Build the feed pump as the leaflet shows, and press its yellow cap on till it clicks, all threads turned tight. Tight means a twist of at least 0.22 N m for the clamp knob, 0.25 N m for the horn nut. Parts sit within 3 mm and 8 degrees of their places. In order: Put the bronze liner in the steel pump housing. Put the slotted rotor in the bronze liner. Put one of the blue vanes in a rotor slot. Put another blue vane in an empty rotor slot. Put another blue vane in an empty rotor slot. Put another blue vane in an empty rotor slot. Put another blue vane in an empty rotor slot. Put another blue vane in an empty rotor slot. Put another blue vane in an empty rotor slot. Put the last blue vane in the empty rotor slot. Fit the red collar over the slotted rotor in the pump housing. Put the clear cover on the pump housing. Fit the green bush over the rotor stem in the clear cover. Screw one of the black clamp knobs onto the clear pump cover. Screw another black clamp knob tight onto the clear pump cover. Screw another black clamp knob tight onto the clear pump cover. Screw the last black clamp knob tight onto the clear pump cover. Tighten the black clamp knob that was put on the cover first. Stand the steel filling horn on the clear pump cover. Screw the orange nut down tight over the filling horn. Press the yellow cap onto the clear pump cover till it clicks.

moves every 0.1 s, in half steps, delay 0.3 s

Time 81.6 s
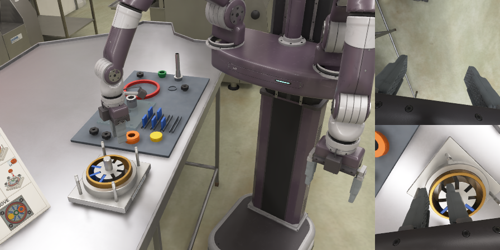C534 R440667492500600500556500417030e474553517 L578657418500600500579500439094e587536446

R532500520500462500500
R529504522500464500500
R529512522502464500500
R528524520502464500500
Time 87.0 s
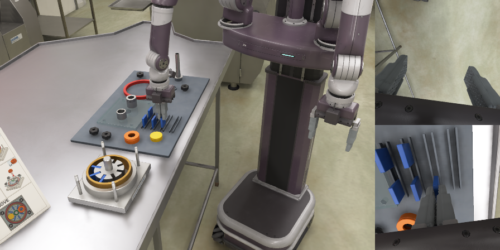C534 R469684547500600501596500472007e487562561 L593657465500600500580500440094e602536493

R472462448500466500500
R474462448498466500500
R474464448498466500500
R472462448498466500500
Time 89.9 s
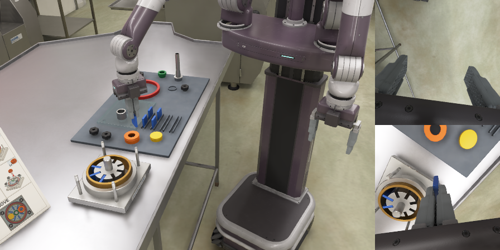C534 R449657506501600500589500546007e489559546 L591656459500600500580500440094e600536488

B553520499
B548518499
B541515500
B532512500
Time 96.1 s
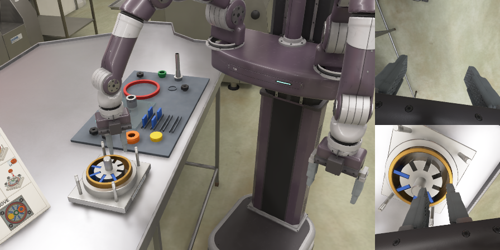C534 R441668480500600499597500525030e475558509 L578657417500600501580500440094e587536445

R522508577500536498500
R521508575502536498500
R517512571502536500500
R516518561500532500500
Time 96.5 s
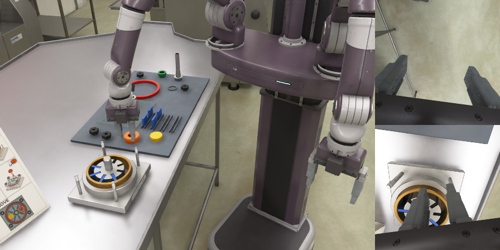C534 R445671497500600499600500497030e474553517 L578657417500600501580500440094e587536445

R513526540500520500500
R507528521502510500500
R501518508
hold
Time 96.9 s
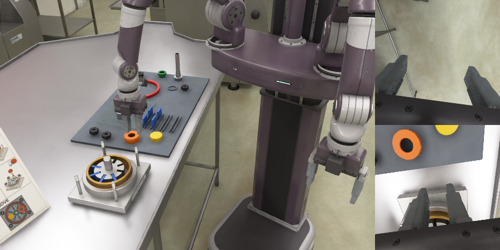C534 R449674511500600499596500472030e472552524 L578657417500600500580500440094e587536445

R502498500500500500500
hold
hold
B499500500
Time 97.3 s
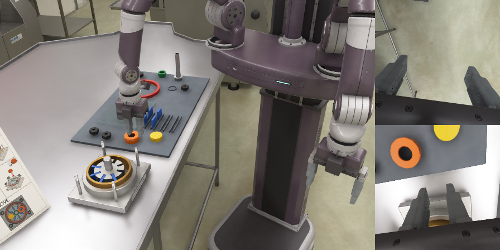C534 R449678513500600500595500470030e470555524 L578657417500600500580500440094e587536445

B492497500
B480493500
B468488500
B457484499
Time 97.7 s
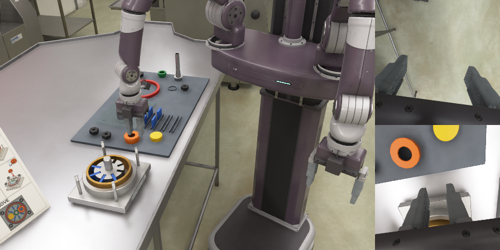C534 R449678513500600500595500470030e471555524 L578657417500600501580500440094e587536445

B449481499
B444480500
R498500500 B443479500
B445480499
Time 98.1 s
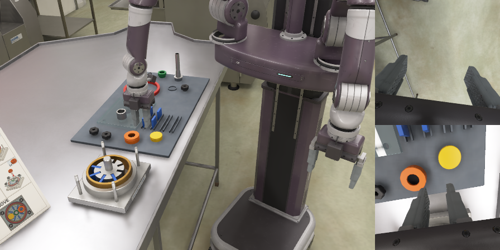C534 R454677529500600500595500470030e475554538 L583657433500600501580500440094e592536459

B451482499
B459485500
B470489500
B483494500
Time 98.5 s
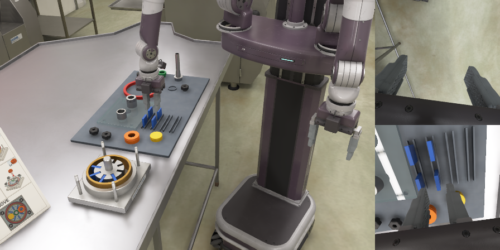C534 R462677554500600500595500469030e482555563 L591657458500600500580500439094e599536483

hold
hold
hold
hold
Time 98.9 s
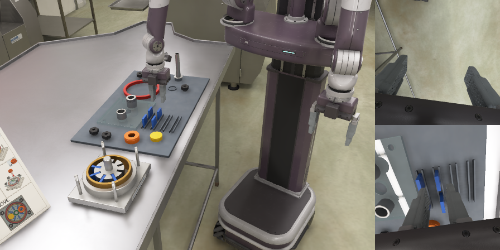C534 R465677566500600500595500469030e487555577 L594656471500600500580500439094e603536497

hold
L503496506
hold
hold
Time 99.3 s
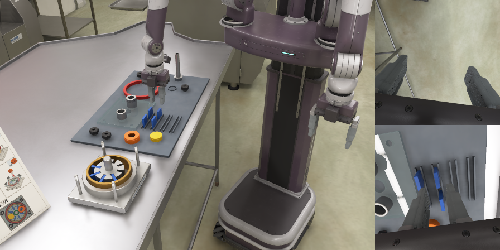C534 R465678564500600500595500469030e487555576 L594657468500600501580500439094e603536497

R500512500500500500497
R501524504500500500494
R503536506
R503542504
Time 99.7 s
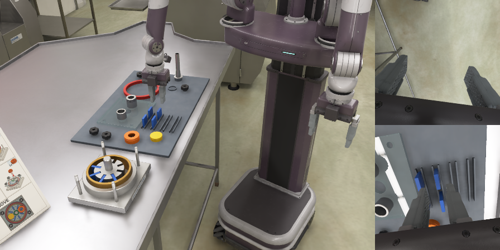C534 R465678565500600500595500469030e487555577 L594657469500600500580500439094e603536497

R502536502
R500526500
hold
R502502502
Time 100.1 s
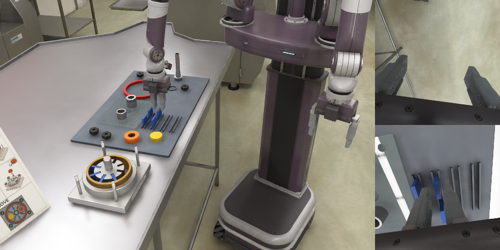C534 R465686566501600500595499469024e484561576 L594657469500600500580500439094e603536497

hold
R502498502500498500476
hold
hold
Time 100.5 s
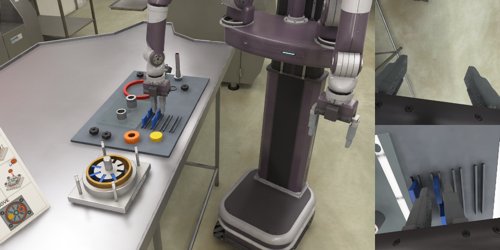C534 R465689566500600500595500469024e483565575 L594657469500600500580500439094e603536497

hold
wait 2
R502482500
R500462498
R493444489500490500500
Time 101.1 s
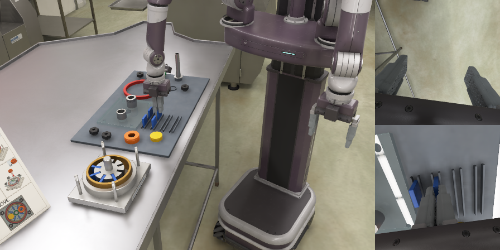C534 R465689566501600500595500470007e483565575 L594657469500600500580500439094e603536497

R487438478500480500500
R480450467500474500500
R475468458500468500500
R471480456500466500500
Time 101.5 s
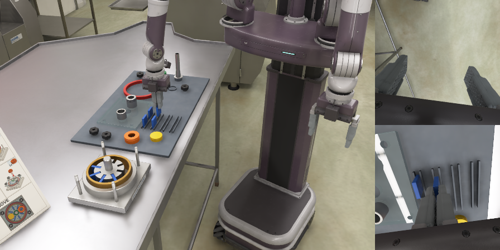C534 R464682564500600500596500473007e485559576 L594657469500600500580500439094e603536497

R471484456500466500500
R473484456500464500500 L502498502
R473486456498464500500
R471486456498466500500
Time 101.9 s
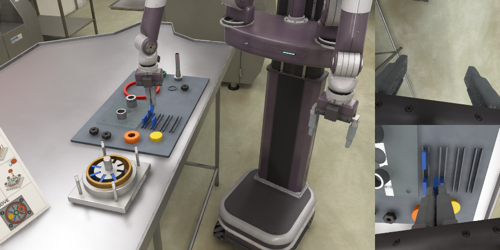C534 R459674556500600501600500496007e487555573 L594657469500600500580500439094e603536497

R471484456500468500500
R471484456500468502500
R475486458498468502500
R482488469498476500500
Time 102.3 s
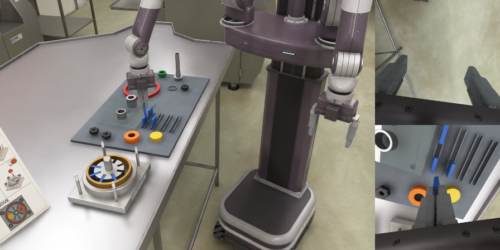C534 R453671546501600500597499523007e486557569 L594657469500600500580500439094e603536497

R487490478500484500500
R493494489
hold
hold
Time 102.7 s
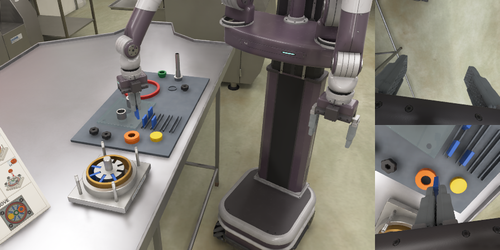C534 R447668537501600500590499544007e486560565 L594657469500600500580500439094e603536497

hold
B503501500
B512504500
B524509500
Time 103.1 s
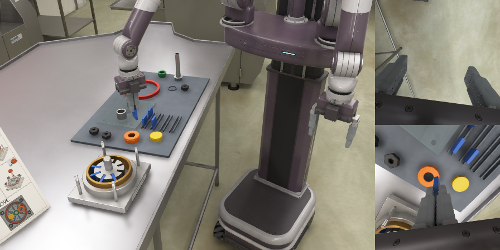C534 R446668535500600501589499546007e486561564 L594657469500600500580500439094e603536497

R499502494500498500500 B536513500
B545516500
B552518501
B554519501
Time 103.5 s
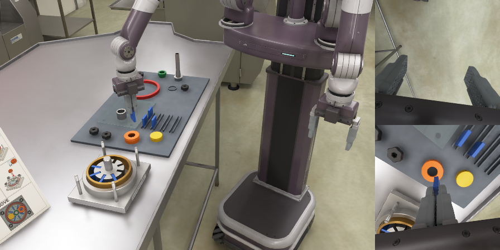C534 R444667529500600500588500547007e484561559 L592656463500600500580500439094e601536492

B554519500
B550518500
B543516500
B533512500
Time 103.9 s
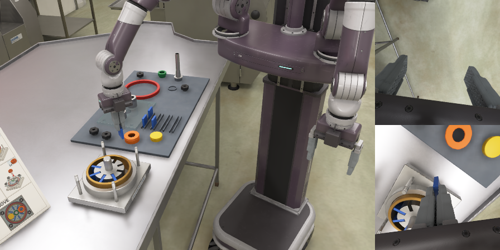C534 R436668505500600500588499547007e477561537 L584657438500600501580500440094e595536470

B522508500
B509503500
hold
hold
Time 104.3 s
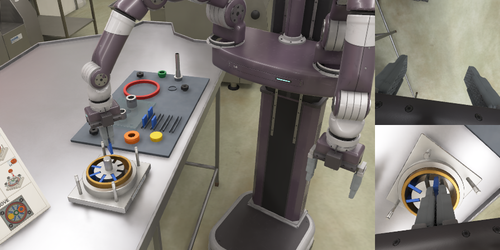C534 R431668487500600501588499547007e471561518 L579657421500600501580500439094e589536451

hold
hold
hold
hold
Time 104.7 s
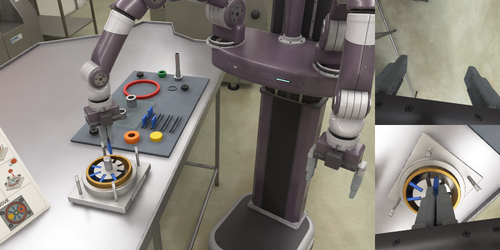C534 R431667488500600500588500547007e470560516 L579656421500600500580500440094e588536449

hold
hold
R492508499
R483518492500502500500
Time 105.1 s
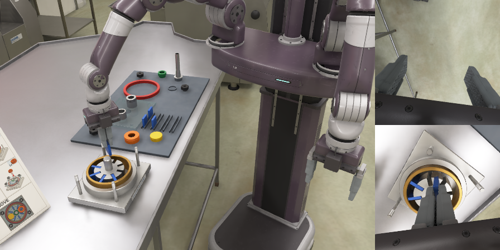C534 R430668486500600500588500547007e470561516 L579657420500600501580500439094e588536449

R479522491
R483518494
R492510497
R498500500
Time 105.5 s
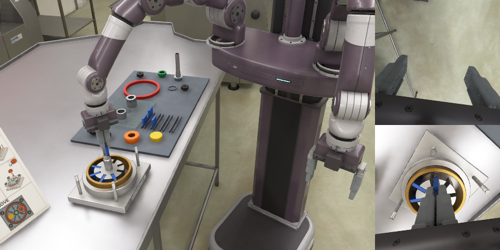C534 R428670485501600500588499547007e469564515 L579657420500600500580500440094e588536449

hold
hold
R502498502
R501502504
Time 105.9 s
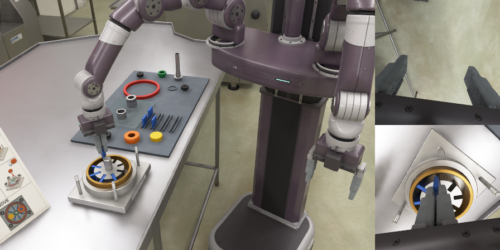C534 R426673485500600500589500547007e467568515 L579657420500600500580500440094e588536449

R499504506
R499506504
R502508502
R502508502
R502508502
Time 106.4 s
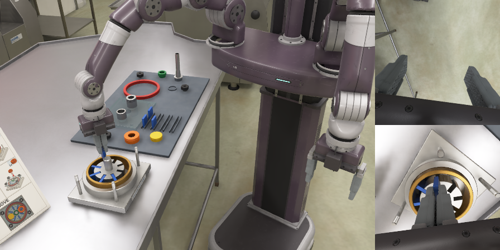C534 R426673485500600500589500547007e467568515 L579657420500600500580500440094e588536449

R500510502
R502510502
R502508500
R502510500
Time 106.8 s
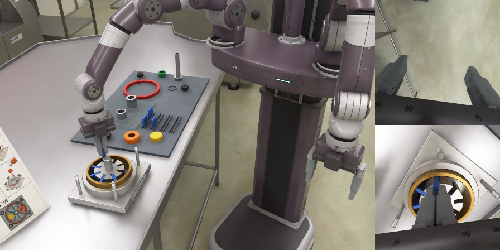C534 R426676485500600500589500547007e467570515 L579657420500600500580500440094e588536449

R502510502
R502508502
R502508502
R502510502
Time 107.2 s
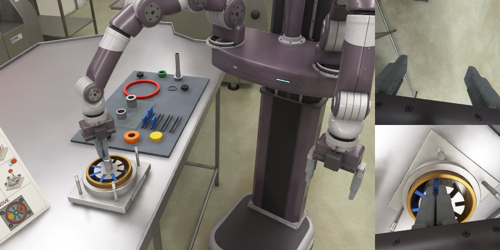C534 R426678485500600500589499547007e466572514 L579657420500600500580500440094e588536449

R502510502
R502510500
R502508500
R500506502
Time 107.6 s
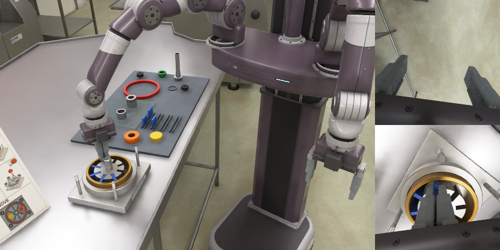C534 R426681485500600500589500546007e466574514 L579657420500600500580500440094e588536449

R500504502
hold
hold
R502498500
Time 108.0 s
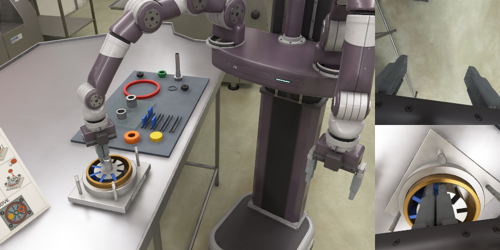C534 R426683485500600500589499547007e466576514 L579657420500600500580500440094e588536449

hold
hold
R502498500
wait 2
R502498500500500500510
R502498500500500500507
hold
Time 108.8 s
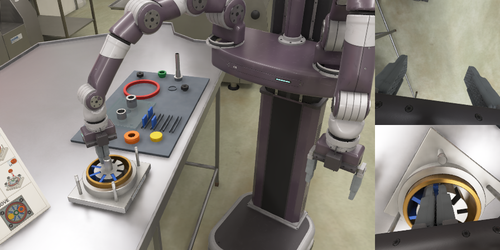C534 R426683485500600500589500547007e466577514 L579657420500600500580500440094e588536449

hold
R502494502
R502478502
R505462507500504500516
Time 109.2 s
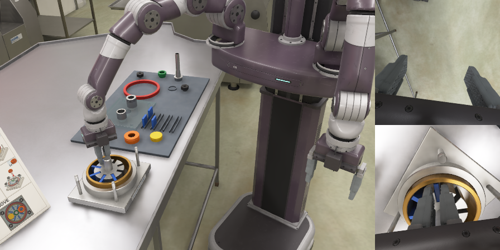C534 R426683485500600500589499547014e466577514 L579657420500600500580500440094e588536449

R515452522500514500500
R527452538500524500500
R536468547500530500500
R540488552500534498500
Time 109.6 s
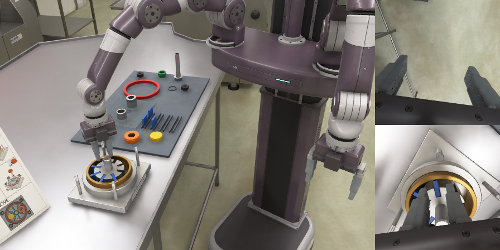C534 R427678486500600500590500544030e466573514 L579657420500600500580500440094e588536449

R539496553500536498500
R538498551500536498500
R538500551500536498500
R540500552500536500500
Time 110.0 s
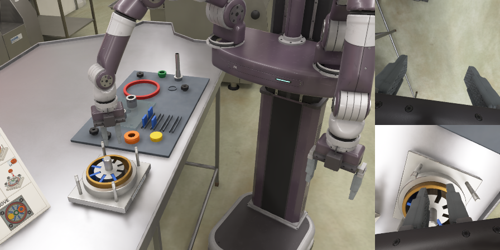C534 R434672496500600500598500522030e469561519 L579657420500600501580500440094e588536449

R538498551502534500500
R538498549502534498500
R534504547500532498500
R531512542500530500500
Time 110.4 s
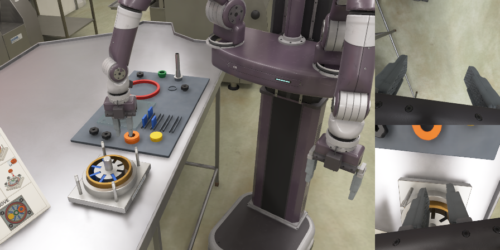C534 R442673507500600499600500495030e471555524 L579657420500600501580500440094e588536449

R521520527500520500500
R510524513500510500500
R505516507
hold
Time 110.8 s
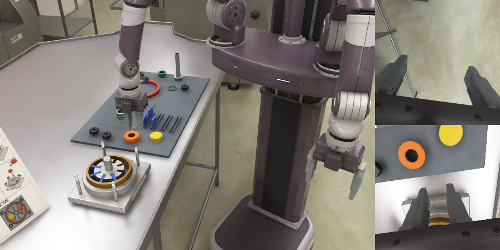C534 R449674516500600500596500472030e472552528 L579657420500600500580500440094e588536449

hold
hold
B495498500
B484495499
R501498504500500500500 B470490499
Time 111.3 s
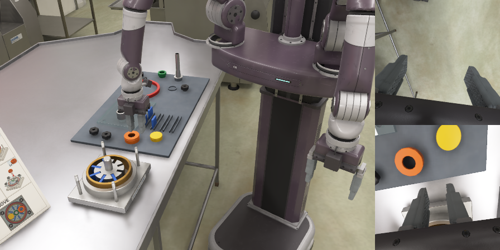C534 R450677517500600500595500469030e471554529 L579657420500600500580500440094e588536449

B457486499
B450483498
B448483498
B454485498
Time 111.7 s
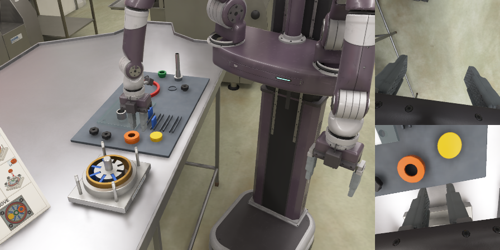C534 R452678523500600501595500469030e474554535 L580657426500600501579500439094e590536455

B463488498
B477492499
hold
hold
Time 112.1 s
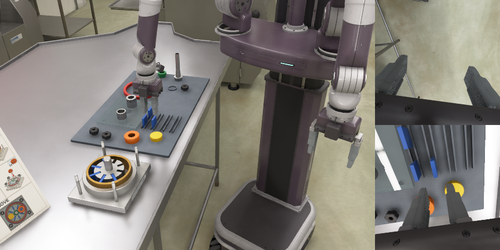C534 R460677547500600499595500469030e481555557 L588656450500600500579500439094e597536477

R497514492502500500497 B500500500
R499526494500498500494
R500534500500498500500
R500540502500498500500
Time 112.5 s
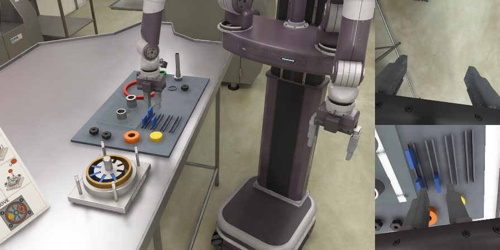C534 R461677552500600500595500468030e483555563 L589657455500600500579500439094e599537482

R500538498
R501528496
R500514498
hold
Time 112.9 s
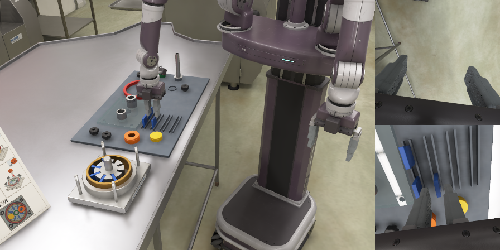C534 R461685551501600501595500470024e480562561 L590657455500600500579500439094e599536483

hold
R502496502500500500476
R502498502
hold
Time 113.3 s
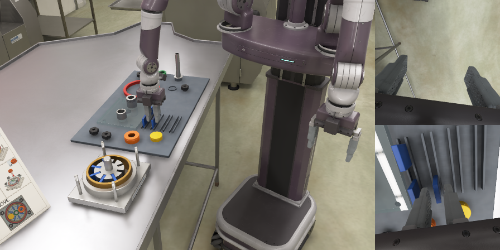C534 R461689551501600501595500470024e479565561 L589657454500600501579500439094e599536483

hold
hold
hold
R500480500
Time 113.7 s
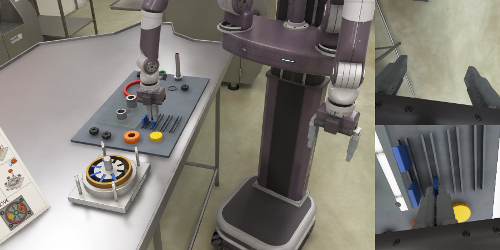C534 R461689551501600501595500470007e479565561 L589657454500600500579500439094e599536483

R500462498500498500500
R498458486500486500500
R498462471500472500500
R495468461500466500500
R493476459500464500500
